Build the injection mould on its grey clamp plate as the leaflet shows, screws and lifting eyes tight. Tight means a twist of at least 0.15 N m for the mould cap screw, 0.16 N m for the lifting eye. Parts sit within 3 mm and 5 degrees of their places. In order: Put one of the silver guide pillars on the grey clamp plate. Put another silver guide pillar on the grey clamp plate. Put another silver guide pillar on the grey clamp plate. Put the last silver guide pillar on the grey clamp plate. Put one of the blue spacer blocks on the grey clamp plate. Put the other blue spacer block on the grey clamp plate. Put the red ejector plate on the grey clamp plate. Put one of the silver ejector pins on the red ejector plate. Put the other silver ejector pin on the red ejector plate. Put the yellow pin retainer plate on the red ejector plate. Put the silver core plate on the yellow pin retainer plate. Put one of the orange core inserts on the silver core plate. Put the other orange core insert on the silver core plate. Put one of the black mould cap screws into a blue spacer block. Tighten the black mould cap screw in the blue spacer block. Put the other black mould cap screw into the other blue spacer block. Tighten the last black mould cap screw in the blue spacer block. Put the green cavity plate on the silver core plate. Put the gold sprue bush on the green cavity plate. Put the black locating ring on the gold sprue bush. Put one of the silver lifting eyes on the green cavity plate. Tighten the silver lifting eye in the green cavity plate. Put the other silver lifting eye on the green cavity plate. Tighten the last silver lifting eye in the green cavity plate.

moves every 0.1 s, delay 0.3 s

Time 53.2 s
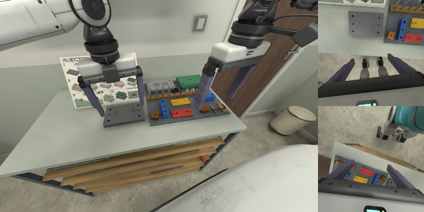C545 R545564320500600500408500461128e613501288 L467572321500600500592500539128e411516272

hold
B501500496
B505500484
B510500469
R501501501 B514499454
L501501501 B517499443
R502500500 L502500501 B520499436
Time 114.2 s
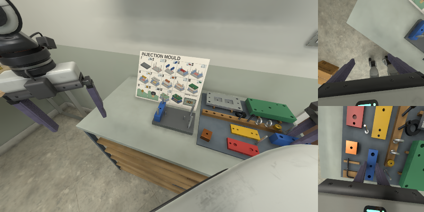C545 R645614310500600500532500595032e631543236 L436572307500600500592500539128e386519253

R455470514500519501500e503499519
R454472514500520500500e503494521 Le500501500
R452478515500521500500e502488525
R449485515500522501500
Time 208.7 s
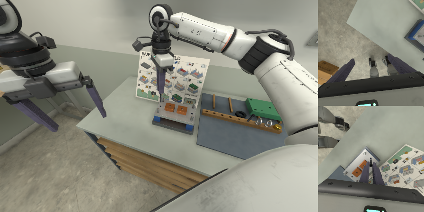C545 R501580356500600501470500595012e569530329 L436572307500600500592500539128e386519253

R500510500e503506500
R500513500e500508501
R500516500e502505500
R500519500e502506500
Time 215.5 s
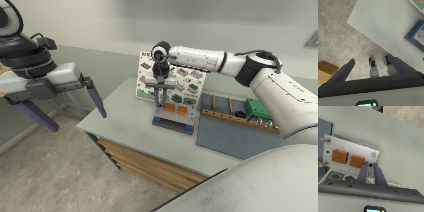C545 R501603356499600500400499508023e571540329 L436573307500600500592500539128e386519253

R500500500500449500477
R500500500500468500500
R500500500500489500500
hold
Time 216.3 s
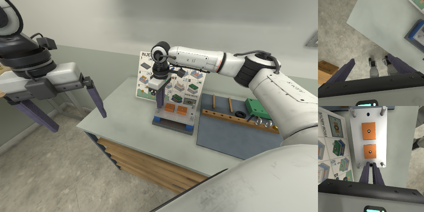C545 R501603356500600500449500414012e571540329 L436573307500600500592500539128e386519253

R500500500500523500500e501496500 Le501500500
R500500500500546500500
R500500500500554500500
R500500500500554500500
R500500500500555500500
R500500500500555500500
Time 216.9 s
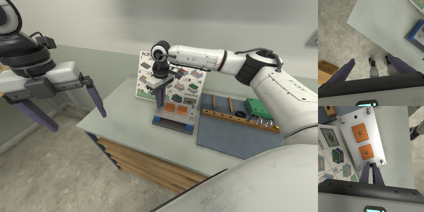C545 R501603356500600500423500436012e571539329 L436572307500600500592500539128e386518253

R500500500500555500500
R499500500500555500500
R499500500500554500500
R499500500500554500500e501496499
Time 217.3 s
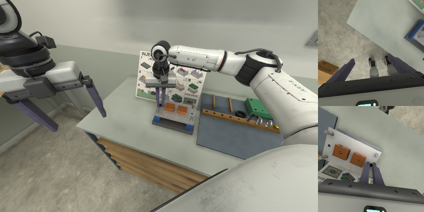C545 R501603356500600500401500514012e571539329 L436572307500600500592500539128e386518253

R499500500500555500500
R499500500500555500500
R499500500500554501500
R499500500500554501500
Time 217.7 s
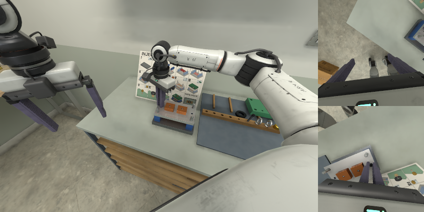C545 R501602356500600500443500582012e571539329 L436572307500600500592500539128e386518253

R499500500500555500500
R499500500500555500500
R499500501500555500500
R499500501500555500500
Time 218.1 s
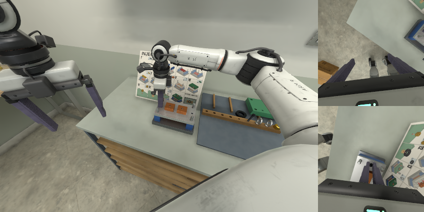C545 R501602356500600500523500597012e571538329 L436571307500600500592500539128e386518253

R499500501501555500500
R499500501501554500500e500498500
R499500501500554501500
R499500501500555501500
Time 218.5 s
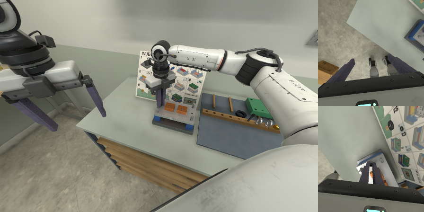C545 R501602356500600500588500548012e571539329 L436571307500600500592500539128e386518253

R500500501500555500500
R500500501500555500500
R500500501500555500500e499497500
R500500501500555500500
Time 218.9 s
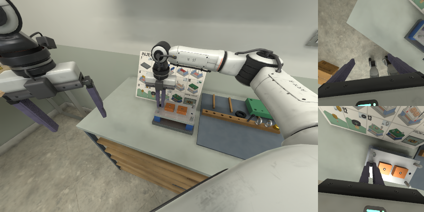C545 R501603356500600500595500468012e571539329 L436572307500600500592500539128e386518253

R500500501500555500500
R500500501500551500511
R500500500500531500500
R500500500500511500500
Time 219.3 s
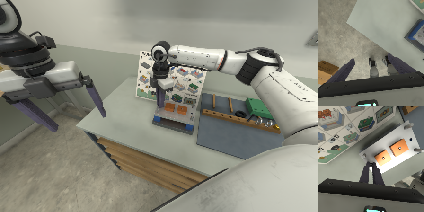C545 R501603356500600500539500408012e571538329 L436572307500600500592500539128e386518253

hold
hold
R500500500
R500500500500496500500
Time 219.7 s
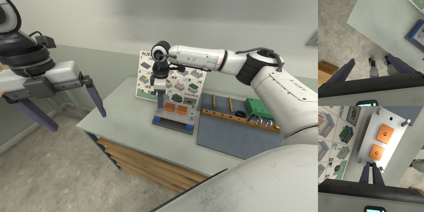C545 R501603356500600500491500400015e571538329 L436572307500600500592500539128e386518253

R500500500500476500500
R500500500500456500500
R500500500500447500500
R500500500500445500500
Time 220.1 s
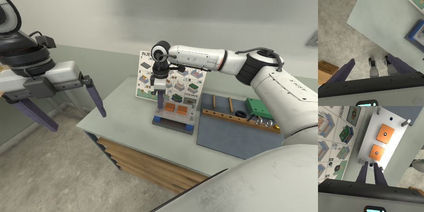C545 R501603356500600500492500400023e571538329 L436572307500600500592500539128e386518253

R500500500501445500500
R500500500501446500500e500498500
R500500500500446500500
R500500500500445500500
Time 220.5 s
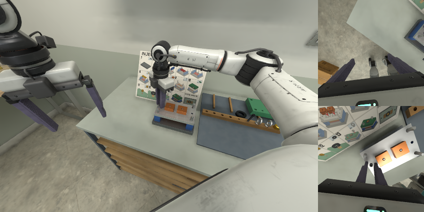C545 R501603356500600500554500416023e571539329 L436572307500600500592500539128e386518253

R500500500500445500500
R500500500500445500500
R500500500500446500500
R500500500500446500500
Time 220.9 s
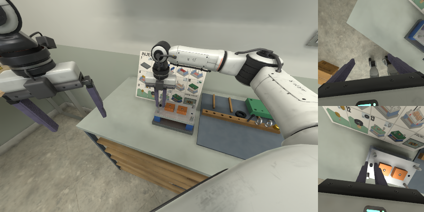C545 R501603356500600500600500494023e571539329 L436572307500600500592500539128e386518253

R500500500500445500500e500497500 Le500501500
R500500500500445500500
R500500500500445500500
R500500500500445500500
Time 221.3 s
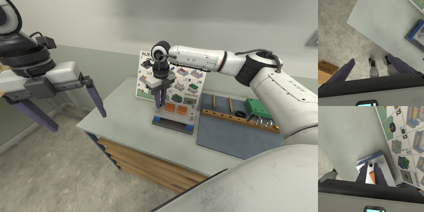C545 R501603356500600500572500570023e571539329 L436572307500600500592500539128e386518253

R500500500500446500500
R500500500500446500500
R500500500500445500500
R500500500500445500500
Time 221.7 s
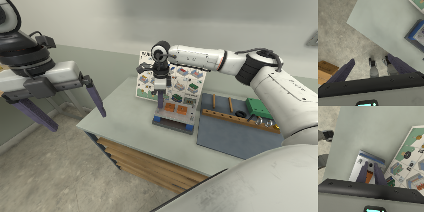C545 R501603356500600500506500600023e571539329 L436572307500600500592500539128e386518253

R500500499500445500500
R500500499500445500500
R500500500500446500500e499498500
R500500500500446500500
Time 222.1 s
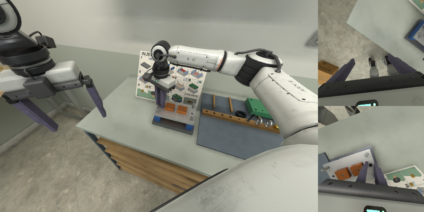C545 R501603356500600500423500564023e571539329 L436572307500600500592500539128e386518253

R500500500500445500500
R500500500500445500500
R500500501500446500500
R500500500501449500477
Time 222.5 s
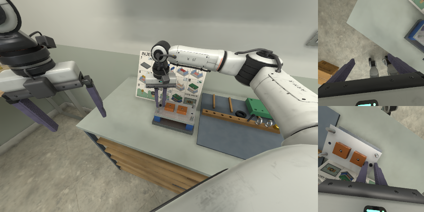C545 R501603356500600500401500487023e571539329 L436572307500600500592500539128e386518253

R500501500501468500500
hold
hold
hold
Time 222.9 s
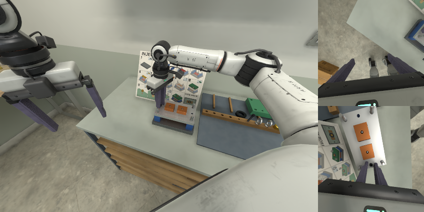C545 R501603356500600500442500419023e571540329 L436572307500600500592500539128e386518253

hold
hold
hold
R500500500500523500500e499497500
R500500500500546500500
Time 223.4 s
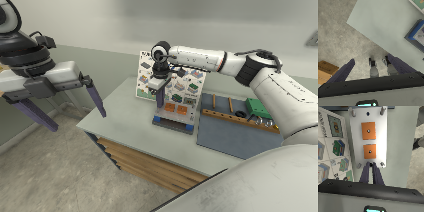C545 R501603356500600500449500414012e571540329 L436572307500600500592500539128e386518253

R500500500500554500500
R500500500499554500500
R500500499499554500500
R500500499500555500500
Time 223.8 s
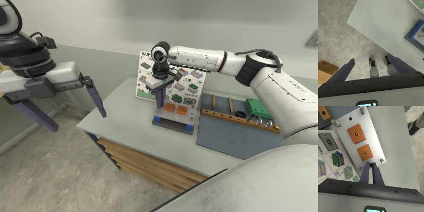C545 R501603356500600501417500444012e571539329 L436572307500600500592500539128e386518253

R500500499500555500500e501497500 Le500501500
R499500499500554500500
R499500499500554501500
R499500500500555501500
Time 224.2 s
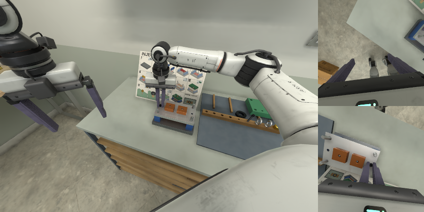C545 R501603356500600500403500524012e571540329 L436572307500600500592500539128e386518253

R499500500500555501500
R499500500500555501500
R499500500500555501500
R499500500500554501500
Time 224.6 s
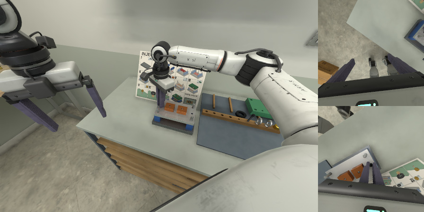C545 R501603356500600500453500588012e571539329 L436572307500600500592500539128e386519253

R499500500500554500500e500497500 Le500500500
R499500500500555500500
R499500501500555501500
R499500501500555501500
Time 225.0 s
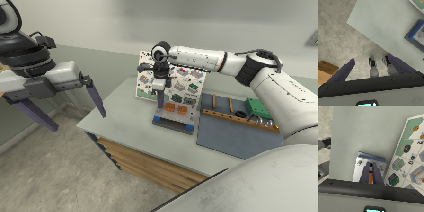C545 R501603356500600500533500594012e571540329 L436572307500600500592500539128e386519253

R499500501500555500500
R499500501500555500500
R499500501501554500500
R499500501501554500500
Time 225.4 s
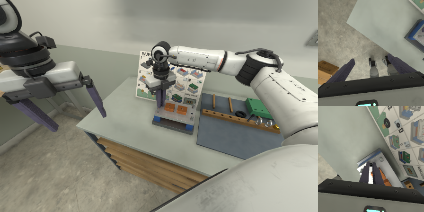C545 R501603356500600500592500539012e571539329 L436572307500600500592500539128e386519253

R500500501500555500500e501497500 Le500500500
R500500501500555500500
R500500501500555500500
R500500501500555500500
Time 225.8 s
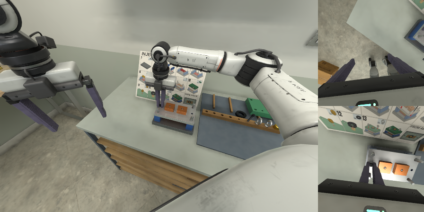C545 R501603356500600500591500458012e571539329 L436572307500600500592500539128e386519253

R500500501500555500500
R500500501500551500511
R500500500500531500500
R500500500500511500500
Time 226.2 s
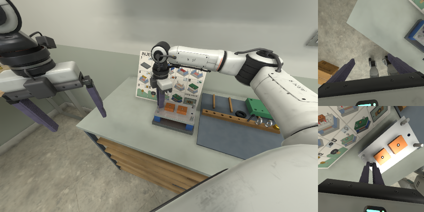C545 R501603356500600500539500408012e571539329 L436572307500600500592500539128e386519253

hold
R500500500500496500500
R500500500500476500500
R500500500500456500500
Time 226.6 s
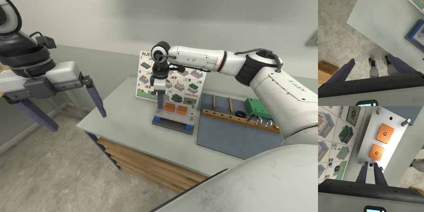C545 R501603356500600500491500400023e571539329 L436572307500600500592500539128e386519253

R500500500500447500500
R500500500501445500500e500497500
R500500500501445500500
R500500500500445500500
